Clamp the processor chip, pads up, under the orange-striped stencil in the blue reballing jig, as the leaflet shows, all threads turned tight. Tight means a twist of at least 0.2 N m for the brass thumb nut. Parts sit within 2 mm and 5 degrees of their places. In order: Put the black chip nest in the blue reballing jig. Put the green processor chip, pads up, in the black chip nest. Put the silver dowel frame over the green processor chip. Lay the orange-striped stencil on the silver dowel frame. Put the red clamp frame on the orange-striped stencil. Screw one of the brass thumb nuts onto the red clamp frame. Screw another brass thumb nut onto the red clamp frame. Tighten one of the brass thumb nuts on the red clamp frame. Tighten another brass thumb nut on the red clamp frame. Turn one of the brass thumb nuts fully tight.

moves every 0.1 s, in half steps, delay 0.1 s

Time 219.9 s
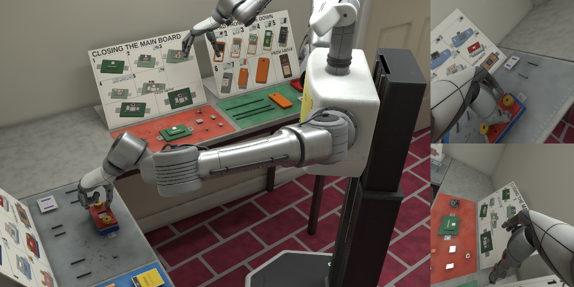C535 R491715696500600500400500509104t509490633i525612635m507613635r489613631e594621697 L415763539500600499598500520025t514478634i516421635m507453580r489457571e483678473

hold
Lt500501500i499500500
Lt500495499i500506499m500500499r500500499
Lt500500501i500501500m500500501r499500500
Lt500499500i500501500m500500501r499500500
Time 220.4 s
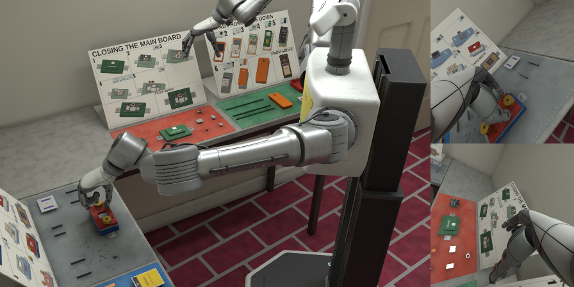C535 R491715696500600500400500509104t509490633i525612635m507613635r489613631e594621697 L415763539501600499598500520019t514475633i516426635m507453579r489457571e483678473

L502498501t500492499i501507499m500500498r500500498
L505498509502504501500t501498500i500501500m500499500r501500500
L506498516502506501500t500496499i500503499
L506498511t501488497i501511497m500500499r500500499
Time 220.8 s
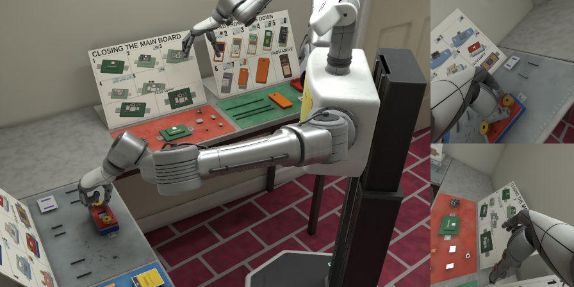C535 R491715696500600500400500509104t509490633i525612635m507613635r489613631e594621697 L416763540500600500598500519014t515471634i517428635m507453579r489457570e483678473

Lt500499501i499501501m500500501r500500501
Lt499504501i499496501
Lt500492498i501508498m500500499r500500499
Lt502476492i503523492m500500496r500500497
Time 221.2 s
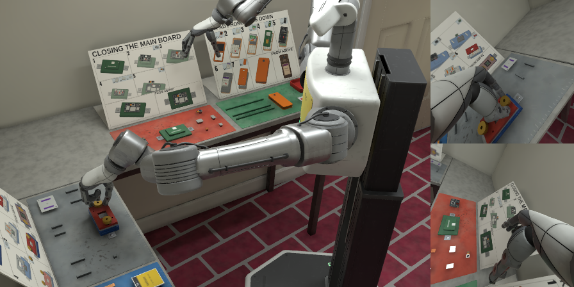C535 R491715696500600500400500509104t509490633i525612635m507613635r489613631e594621697 L416763541500600500598500518014t515470634i516428635m507453580r489457571e483678474

Lt503470489i505530489
Lt503472490i505528489m500500497r500500497
Lt503473490m500500497r500500497
Lt502473489m500500497r500500497
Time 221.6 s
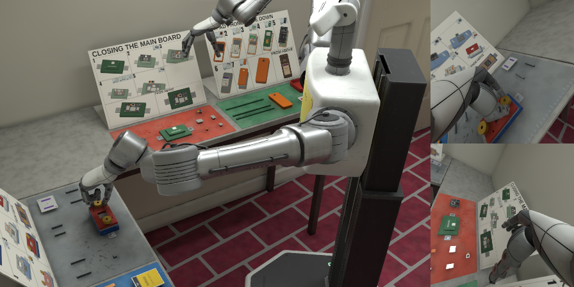C535 R491715695500600500400500509104t509490633i525612635m507613635r489613631e594621697 L416763541500600500598500518008t516466633i517431635m507453575r489457567e483678473

L502498501t503472489m500500497r500500497
Lt503473489m500500497r500499497
Lt503473489m500500497r500499497
L502498501502502501500t503473489m500500497
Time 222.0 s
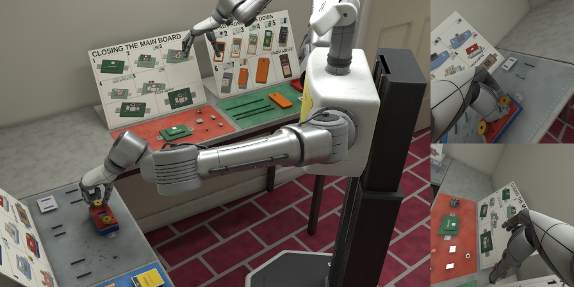C535 R491715696500600500400500509104t509490633i525612635m507613635r489613631e594621697 L416763541500600500598500518008t516466633i517431635m507453571r489456563e483678474

L502498501502516501500t503473489m500499497r500499498
L503498499500530500500t503473489
L503498499500538500500t502473489m500499499r500499499
L502498501500540500500t502473490r500498499
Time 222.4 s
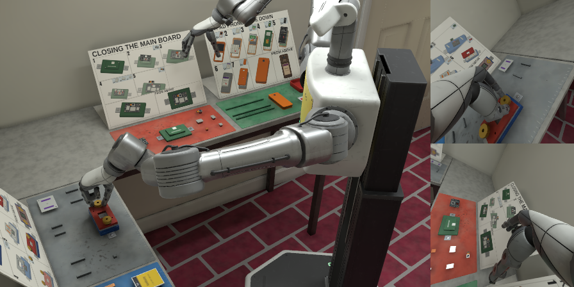C535 R491715695500600500400500509104t509490633i525612635m507613635r489613631e594621697 L416763541500600499600500504008t516466633i516431635m507452568r489455561e484678471

L501498503502540501500t502474490e509488484
Re496504500 L501498503502540501500t502474490
L503496503502542501500t502474490
L501496503501540498500t502474490
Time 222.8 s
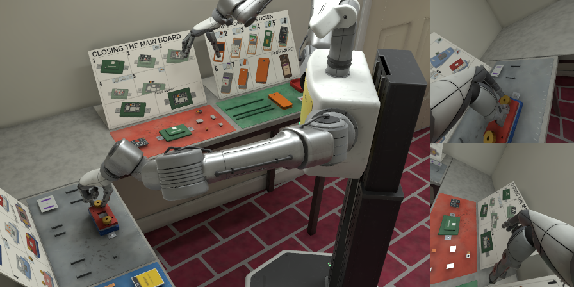C535 R491715695500600500400500509104t509490633i525612635m507613635r489613631e594621697 L416763541500600500596500473008t516466633i516431635m507452568r489453560e486675467

L502498501501540498500t502473490
L503498499500538500500t502473490
L501498498502526501500t502473490
Lt502473490
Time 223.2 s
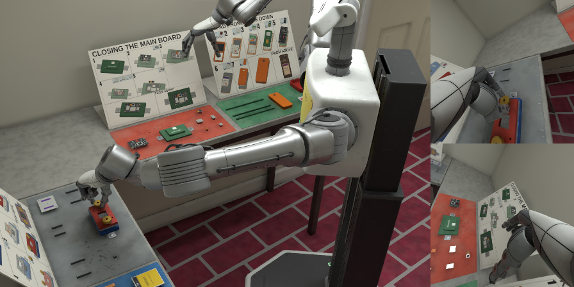C535 R491715695500600500400500509104t509490633i525612635m507613635r489613631e594621697 L415763541500600499588500452008t516466633i516431635m507452568r489453560e487673466

Lt502473489
Lt502473489
Lt502473489
Lt502473490
Lt502473490
Lt502473490
Lt502473489
L503498499t502473489
Lt502473489
Lt502474490
Lt501474490
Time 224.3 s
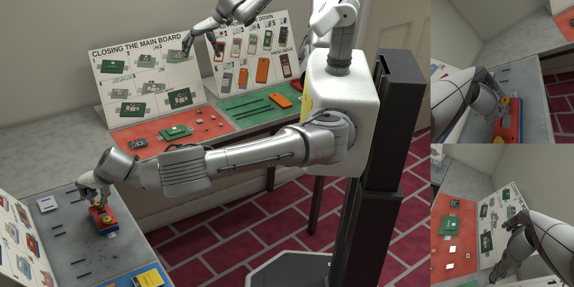C535 R491715695500600500400500509104t509490633i525612635m507613635r489613631e594621697 L415763540500600500587500450008t516466633i516431635m507452568r489453560e487672466

L503498499t501474490
Lt501474490
Lt501474490
Lt501474490
Lt501474490
L503498499t501474490
Lt501474490
Lt501474490
Lt501474490
Lt500484495i503517495
Lt500497499i500503499
Lt500501500i500499500
hold
Lt500501500
Li501500500
Lt499504500i500497500
Lt499508500i500493500m500501505r500502504
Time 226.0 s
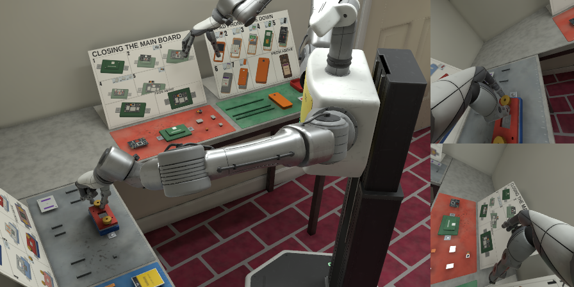C535 R491715696500600500400500509104t509490633i525612635m507613635r489613631e594621697 L415763540500600500587500450012t516468633i517429635m507452568r489453560e487672466

Li500493500m500501506r500501505
Li500496500m500500506r500501506
Li500500501m500500507r500501506
Lt500500501m500500506r500501505
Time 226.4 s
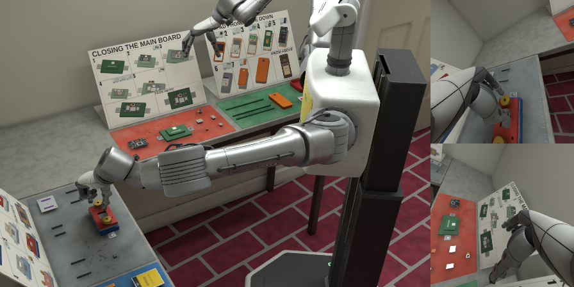C535 R491715696500600500400500509104t509490633i525612635m507613635r489613631e594621697 L415763540500600500587500450022t514476633i516422635m507453575r489455567e487672466

Li500501500r500502504
hold
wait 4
L502498501
Lm500500501
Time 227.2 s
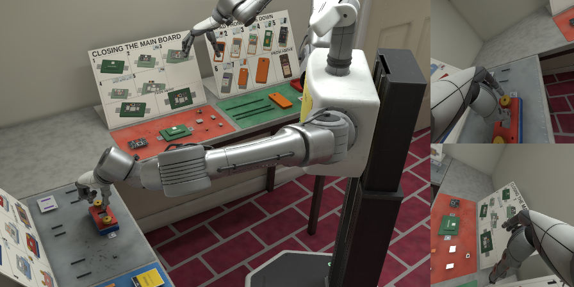C535 R491715696500600500400500509104t509490633i525612635m507613635r489613631e594621697 L415763541500600500587500450021t514475634i517423635m507453579r489457571e487672466

hold
hold
L505498503
L509498504500492500500t500499500i499501500
L507500503500454500500t500496499i500502500
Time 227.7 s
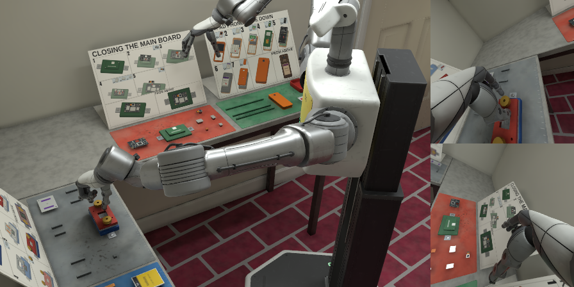C535 R491715696500600500400500509104t509490633i525612635m507613635r489613631e594621697 L416763541500600500587500450022t514476634i517423635m507453580r489457571e487672466

L504500500500410500500t501492498i501506499m500500498r500500499e484534526
L502500501500386500500t500499500i501500500m499500500r500500501
L501498503497382501500i499500500r500500501e463522580
L504500502497382501500t499504501i499498501r500500501
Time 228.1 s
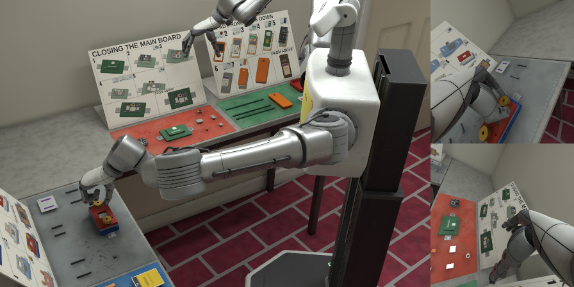C535 R491715695500600500400500509104t509490633i525612635m507613635r489613631e594621697 L416763541501600501599499510016t515471634i517426635m507453580r489457571e485677470

L504498502497390501500e466516599
L504500500496428498500
L503498499496470500500
hold
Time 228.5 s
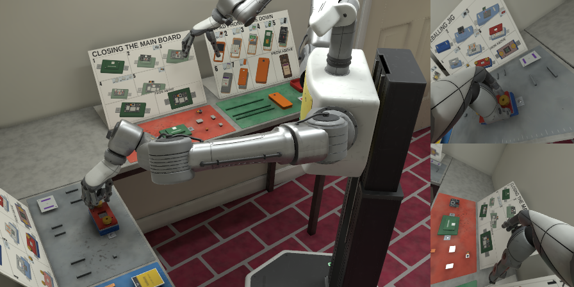C535 R491715696500600500400500509104t509490633i525612635m507613635r489613631e594621697 L416763542500600500574500567019t514474634i516424636m506453580r489457572e479681486

hold
L500496496
L497496497501500498500
hold
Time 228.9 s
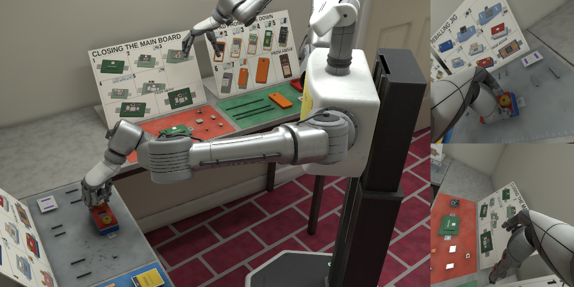C535 R491715696500600500400500509104t509490633i525612635m507613635r489613631e594621697 L416763542500600500574500567020t514474634i516424636m506453580r489457572e479681487

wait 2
Lt500498500i500502500
hold
Lt501496500i500505500
Lt501495500i500507500
Lt501495500i500507500
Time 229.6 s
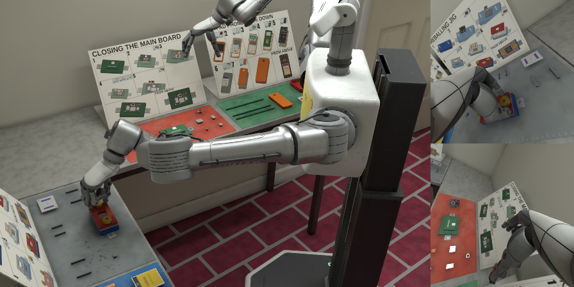C535 R491715696500600500400500509104t509490633i525612635m507613635r489613631e594621697 L416763542501600500574500567015t515471634i517427636m506453580r489457572e479681487

Lt500496500i500507499
Lt500500499i500504499
Lt501489497i502514496m500500499r500500498
Lt502477492i504525491m500500496r500500497
Lt503469488i506533486r500500497
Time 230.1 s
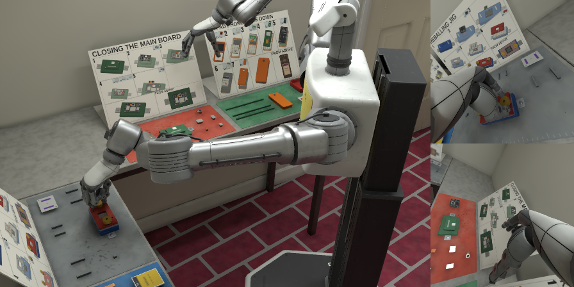C535 R491715696500600500400500509104t509490633i525612635m507613635r489613631e594621697 L416763541501600500574500567009t516467634i516431636m506453579r489457570e479681487

Lt503470488i506532486m500500497r500500497
Lt503471488m500500497r500500497
Lt503471489m500500497r500500497
Lt503471489m500500497r500500497
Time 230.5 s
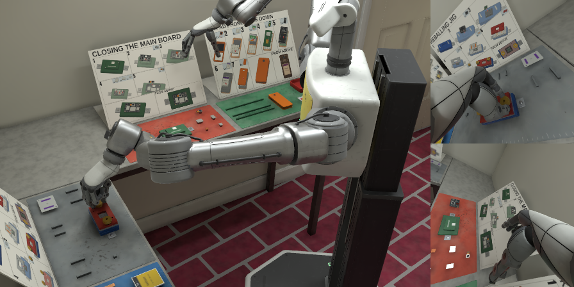C535 R491715696500600500400500509104t509490633i525612635m507613635r489613631e594621697 L416763541501600500574500567008t516467634i516432636m507452574r489457566e479681487

Lt503471489m500500497r500499497
L503498499500508500500t503471488m500500497r500499497
L503498499500522500500t503471488m500500497r500499497
L503498499500534500500t503471488m500500497r500499498
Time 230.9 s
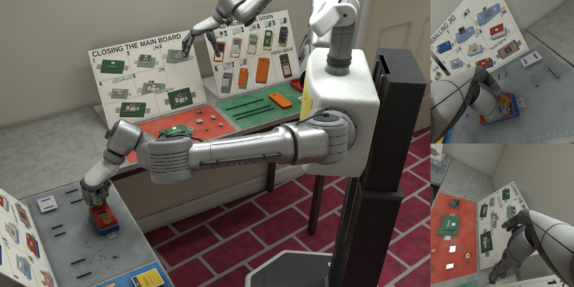C535 R491715696500600500400500509104t509490633i525612635m507613635r489613631e594621697 L416763541501600500578500562008t516467634i516431636m507452571r489456562e479680485

L503498499502538501500t502471489m500499497
L501498498502538501500t502471489r500498499
L502498501502538501500t502472489
L501498503502538501500t502471489
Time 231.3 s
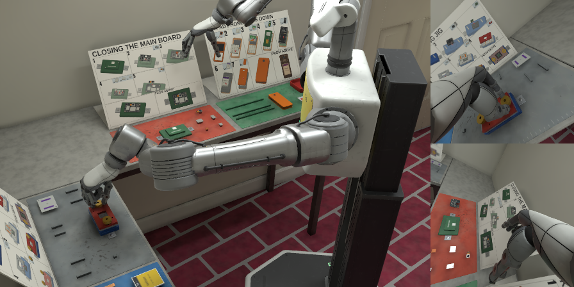C535 R491715695500600500400500509104t509490633i525612635m507613635r489613631e594621697 L416763541500600499592500540008t516466634i516432636m507451568r489454561e481680478

L501498503502536501500t502472489e510492474
L501498503502530501500t502471489
Lt502471489
Lt502471489
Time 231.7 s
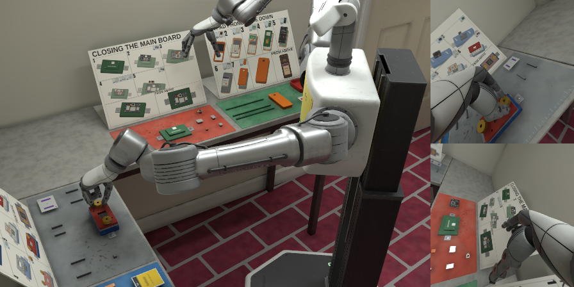C535 R491715696500600500400500509104t509490633i525612635m507613635r489613631e594621697 L416763541500600499598500522009t516466634i516432636m507451568r489453560e483678474

Lt502471489
Lt502471489
L502498501501510498500t502471489
L502498501501526498500t502471489
L502498501500538500500t502471489
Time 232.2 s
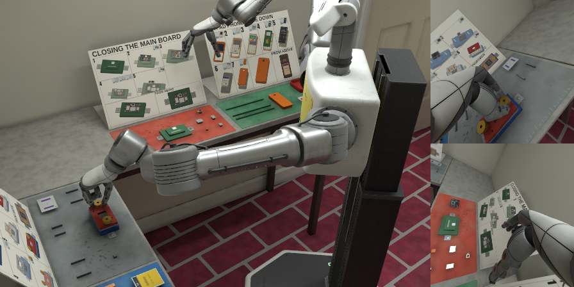C535 R491715696500600500400500509104t509490633i525612635m507613635r489613631e594621697 L416763541500600500598500519009t516467634i516432636m507451568r489453560e483678474

L503498499500542500500t502471489
L504498502502544501500t502471489
L505498504502544501500t502472489i506532486e510488483
L504498506503534499500t502472489
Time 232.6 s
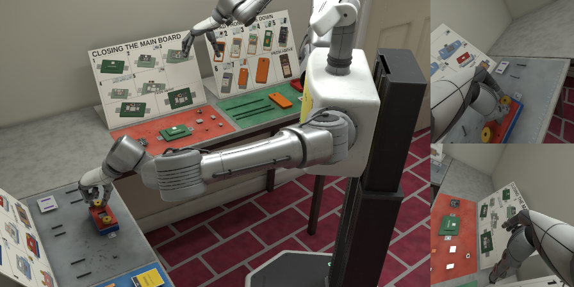C535 R491715695500600500400500509104t509490633i525612635m507613635r489613631e594621697 L416763541500600499600500492008t516466634i516432636m507451568r489453560e485678469

L504498506503518499500t501472489
Lt501472489
L505498504500502500500t502472489
Lt502472489
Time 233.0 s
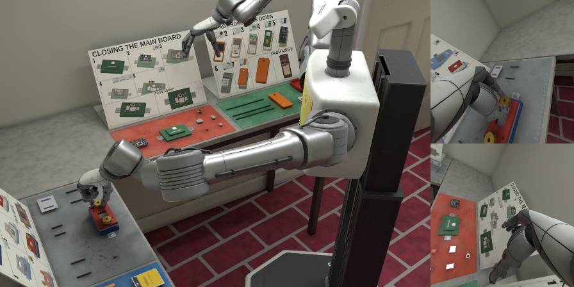C535 R491715695500600500400500509104t509490633i525612635m507613635r489613631e594621696 L416763541500600500597500477009t516466634i516432636m507451568r489453560e486676467

L503498499500500500500t501472489
Lt501472489
Lt501472489
Lt501472489
L503498499t501472489
Lt501472489
Lt501472489
Lt501472489
Lt500480493i504523491
L504498502t500494498i501507498
L505498504t500501500i500499500
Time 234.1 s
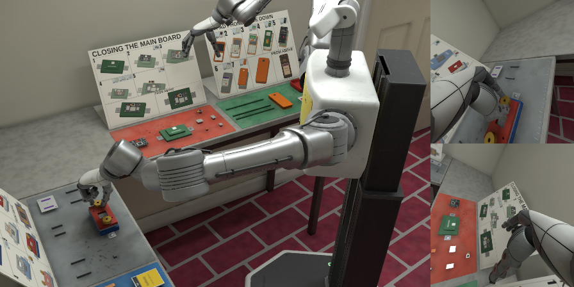C535 R491715696500600500400500509104t509490633i525612635m507613635r489613631e594621696 L416763541500600500597500477009t516467634i516431636m507451568r489453560e486676467

hold
Lt500501500
L503498499501500498500i500500499
Lt499503500i500498500
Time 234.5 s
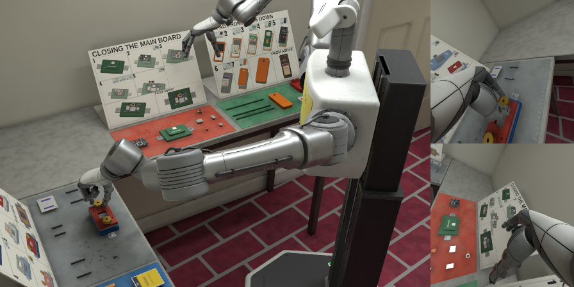C535 R491715696500600500400500509104t509490633i525612635m507613635r489613631e594621696 L416763542500600500597500477012t515468634i516428636m507451568r489453560e486676467

L502498496500500500500t499506500i500494499m500500502r500501503
Lm500500505r500503507
Li500497500m500500506r500503507
L501500498500490500500t500501500i500501500m500500506r500501506
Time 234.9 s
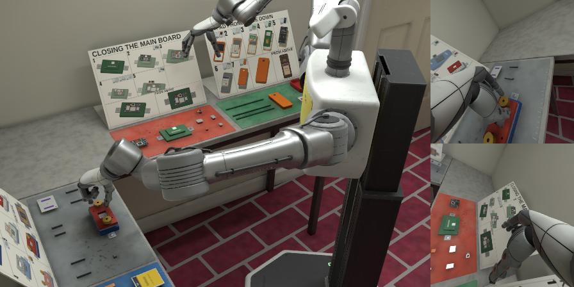C535 R491715696500600500400500509104t509490633i525612635m507613635r489613631e594621696 L416763542500600500597500477020t515474634i516423635m507452571r489456565e486676467

L501500498500450500500m500500504r500500504
L500498500500408500500t500499500r500500503e472518555
L502498501500386500500m500500502e464518583
L501498503497382501500m500500502
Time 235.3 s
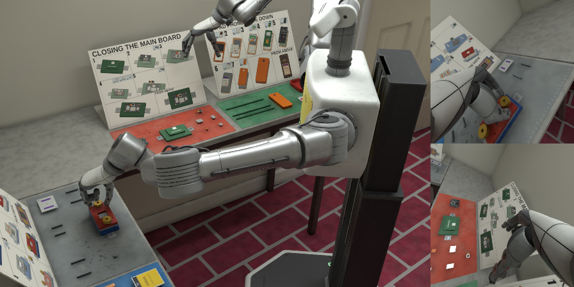C535 R491715695500600500400500509104t509490633i525612635m507613635r489613631e594621696 L416763541501600501598499519020t515474634i516424635m507452576r489456571e484678472

L502500501497382501500m500500502e467522606
L501498498498382499500m500500502
L502498496498382499500e475532612
L503498499496392498500m500500502
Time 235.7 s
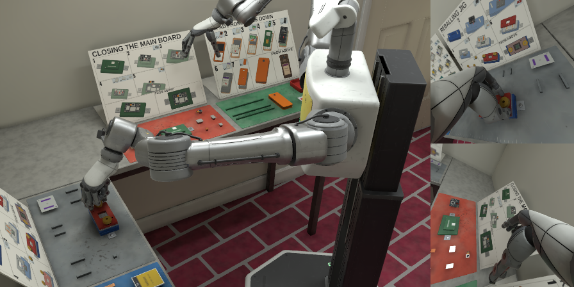C535 R491715696500600500400500509104t509490633i525612635m507613635r489613631e594621696 L415763541500600502551498586019t515473634i516424635m507452578r489456571e478682490

L504496500496432498500m500501501
L504498500m500501501
hold
hold
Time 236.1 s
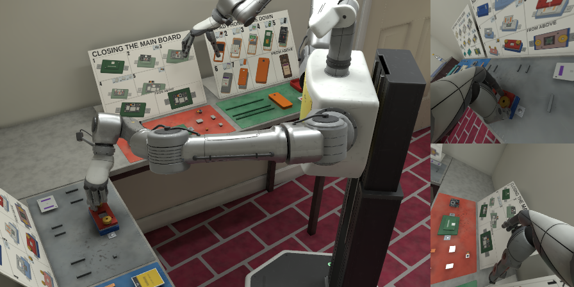C535 R491715696500600500400500509104t509490633i525612635m507613635r489613631e594621696 L416763541500600500514500599018t515473634i516424635m507453580r489456571e476687503

L503498499t500499500i500501500
L504498502t500498500i500502500
L504498502t500492499i501508499m500500498r500500498
Lt500499500i500502500m500500501r500500501
